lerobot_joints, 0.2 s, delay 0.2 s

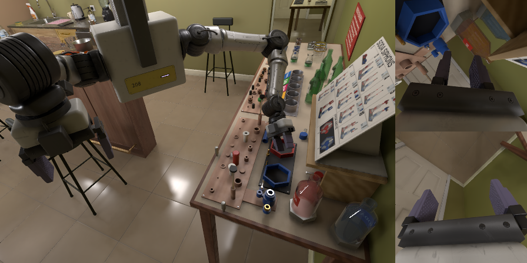R joints 120 39 -105 84 -68 97 -137, 567 -253 485, 0 0 -100, 0 100 0, 94. L joints 47 76 -81 115 1 -22 18, 496 364 131, 79 -28 -55, 61 34 71, 35. Torso joints 456. Base. Camera 910 -150 751, -71 28 -65, 44 89 -10
{"right_j1.pos": 120.2, "right_j2.pos": 39.5, "right_j3.pos": -105.0, "right_j4.pos": 83.5, "right_j5.pos": -67.6, "right_j6.pos": 97.3, "right_j7.pos": -137.5, "right_grip.pos": 100, "left_j1.pos": 46.6, "left_j2.pos": 76.1, "left_j3.pos": -81.3, "left_j4.pos": 114.6, "left_j5.pos": 0.7, "left_j6.pos": -22.2, "left_j7.pos": 18.0, "left_grip.pos": 37, "t1.pos": 455.6, "forward.pos": 0.0, "left.pos": 0.0, "turn_left.pos": 0.0}

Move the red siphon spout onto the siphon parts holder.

{"right_j1.pos": 120.2, "right_j2.pos": 39.4, "right_j3.pos": -105.1, "right_j4.pos": 83.5, "right_j5.pos": -67.6, "right_j6.pos": 97.3, "right_j7.pos": -137.5, "right_grip.pos": 100, "left_j1.pos": 26.9, "left_j2.pos": 78.4, "left_j3.pos": -67.9, "left_j4.pos": 109.6, "left_j5.pos": -45.5, "left_j6.pos": -23.1, "left_j7.pos": 40.2, "left_grip.pos": 37, "t1.pos": 455.6, "forward.pos": -0.1, "left.pos": -0.1, "turn_left.pos": 0.0}
